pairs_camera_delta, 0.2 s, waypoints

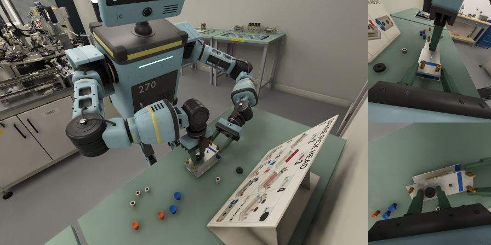R 54 133 668, 9 79 60, 78 -43 45, 32. L 133 99 726, -66 72 -23, -66 -40 63, 54. Base. Camera 1424, -9 -80 -60

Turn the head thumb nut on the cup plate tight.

R: position x=+0 y=+0 z=+0 rotation rx=-2.9 ry=-22.8 rz=-17.7 | L: position x=+0 y=+0 z=+0 grip=-10 | base forward=+0 left=+0 turn_left=+0.0
